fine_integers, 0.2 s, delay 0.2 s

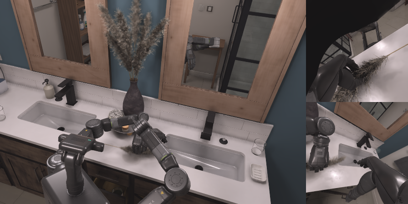R 485 36 259, 0 0 -100, 100 0 0, 96, tips 15 -12 123, 21 106 124, 4 106 125, -13 107 122, -28 104 102. L 507 204 54, 0 0 -100, 81 59 0, 18, tips 15 -28 124, 20 -62 125, 4 -60 126, -13 -58 122, -28 -57 109. Camera -159 -585 1182, 57 57 -58, 73 -68 6
48520,3584,25902,-22218,-22207,50,9600,1492,-1201,12307,2112,10563,12425,393,10631,12533,-1256,10666,12163,-2816,10434,10224,50698,20383,5382,14160,28021,-16,1750,1546,-2841,12411,2036,-6168,12537,396,-6014,12551,-1292,-5782,12196,-2807,-5726,10927

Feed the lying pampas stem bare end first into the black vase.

48531,3573,25894,-22217,-22207,28,9600,1492,-1200,12307,2113,10562,12425,393,10631,12533,-1256,10666,12164,-2816,10434,10224,50417,20734,7329,13718,27672,114,295,1346,-3941,12111,2064,-5573,12342,414,-5683,12434,-1258,-5605,12118,-2793,-5762,10929
